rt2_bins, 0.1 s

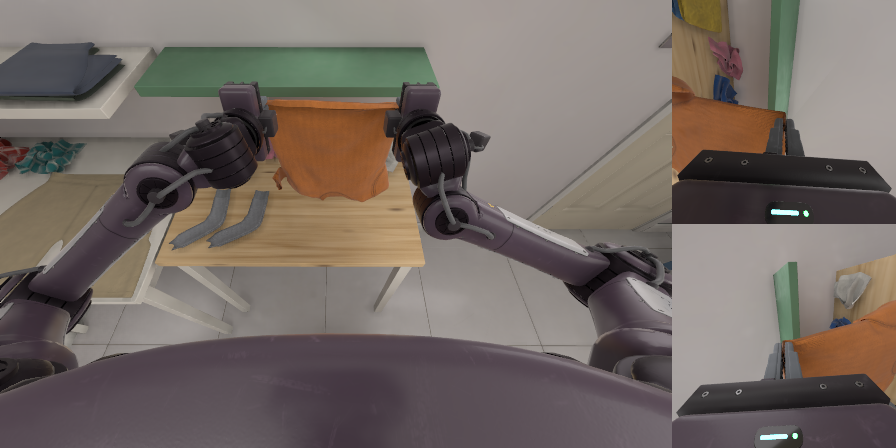R 559 -126 441, 96 -1 -28, -28 0 -96, 3. L 561 142 442, 96 -1 -27, 27 0 96, 4. Base. Head 0 58. Camera 122 0 719, 53 0 -85, 0 -100 0

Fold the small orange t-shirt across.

0 129 128 128 128 128 128 242 129 128 128 128 128 128 241 128 128 128 128 128
